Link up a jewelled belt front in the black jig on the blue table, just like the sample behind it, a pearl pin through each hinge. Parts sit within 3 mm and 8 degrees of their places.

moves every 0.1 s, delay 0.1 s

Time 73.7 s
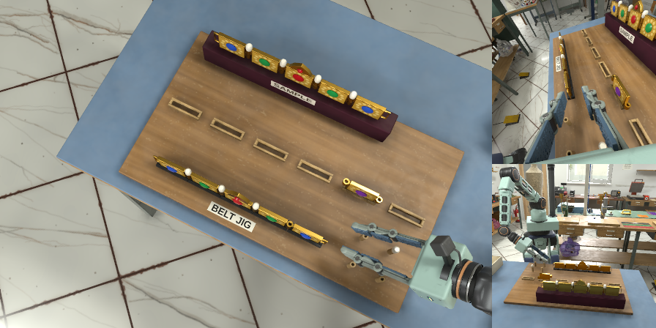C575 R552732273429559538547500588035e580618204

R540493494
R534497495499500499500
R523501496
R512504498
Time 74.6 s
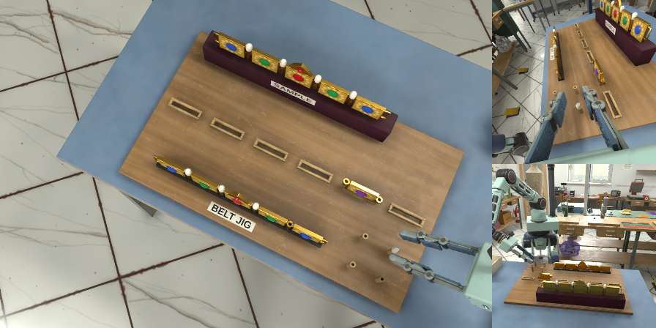C575 R571731270430561537547500588035e586620201

R500509501500500500493
R500515501
R501518500
R501516500
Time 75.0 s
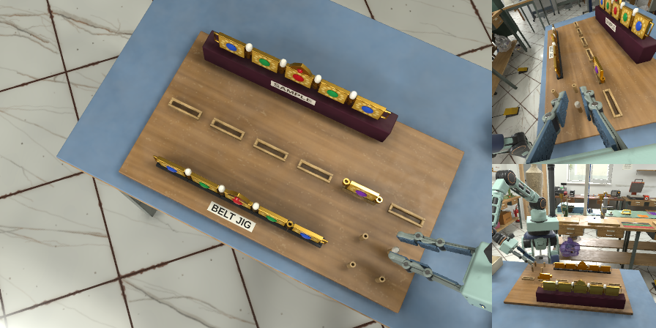C575 R571735270430561537547500588028e587623202

R500511500
R499505500
R500501500
hold
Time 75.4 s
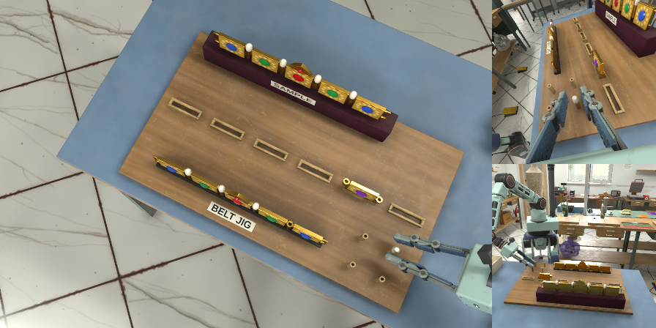C575 R571740270430561537547500588028e589626204

R500500500500500500472
hold
hold
hold
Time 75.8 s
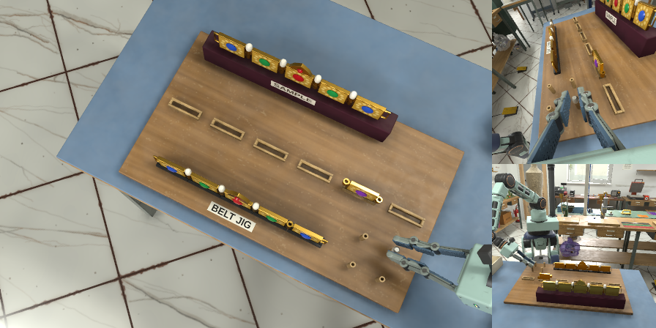C575 R571740270430561537547500588013e589626204

hold
hold
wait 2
R500496500
R500490500
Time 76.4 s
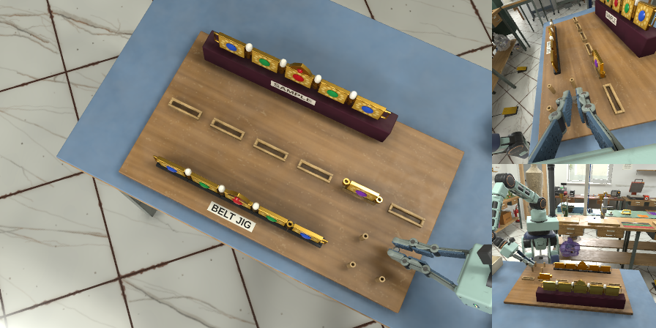C575 R571740270430561537547500588011e589626204

R500483500
R499479500
R494480501
R487484503
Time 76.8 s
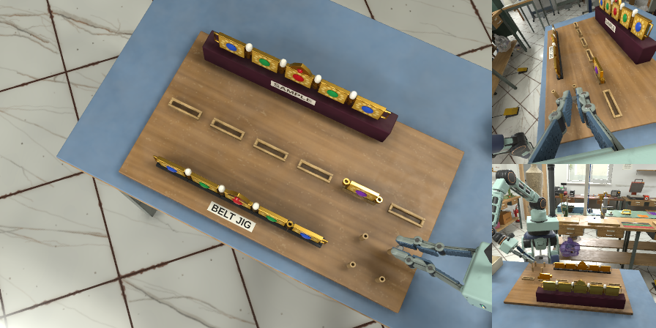C575 R571732270430561538547500588011e586622202

R475488507
R465491510
R456493511
R454495511
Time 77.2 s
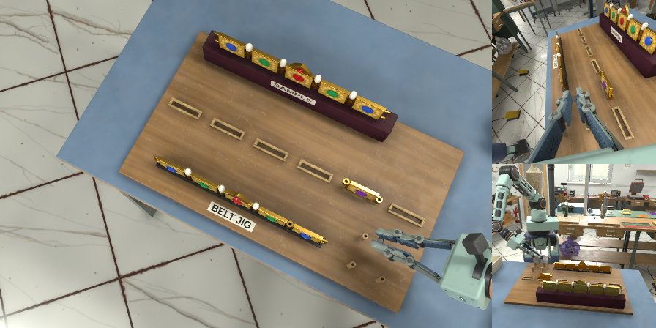C575 R558727274430561537547500588011e581616201

R452496511
R452496512
R453497512
R457499511
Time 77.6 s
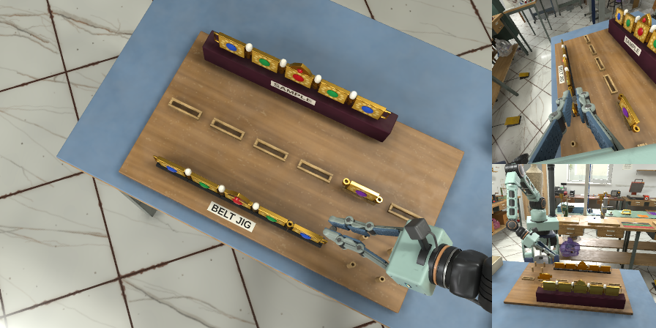C575 R537726279430561537547500588011e572612204

R463501509
R472503508
R483506504
R493507501
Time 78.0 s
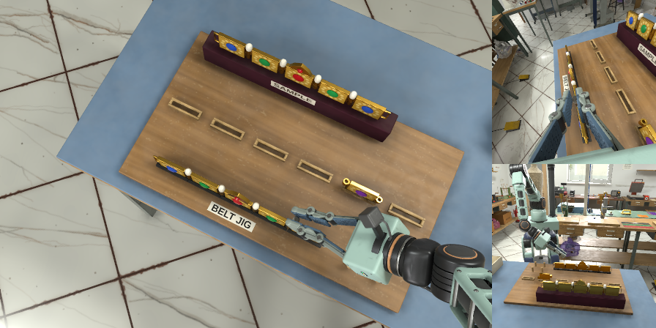C575 R522727283430561537547500588011e567611207

R499505500
hold
hold
hold
R500504500
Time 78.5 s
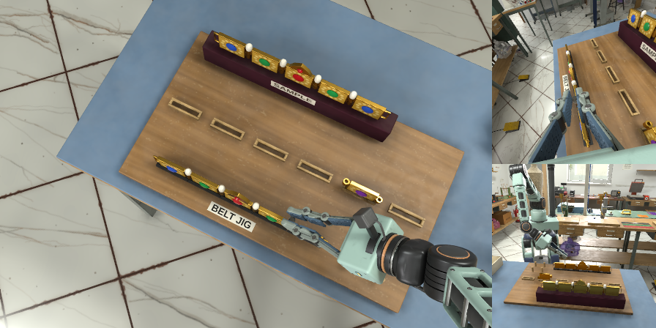C575 R522728284430561538547500588011e567613209

R501508500
R501510501
R501510500
R500510500
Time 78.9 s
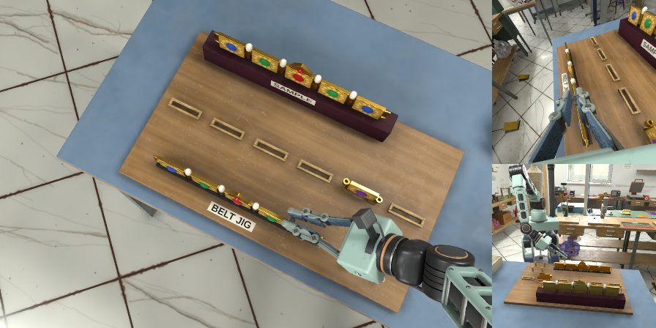C575 R522731284430560537547500588011e568615210

R500510500
R500510500
R500510500
R500509501
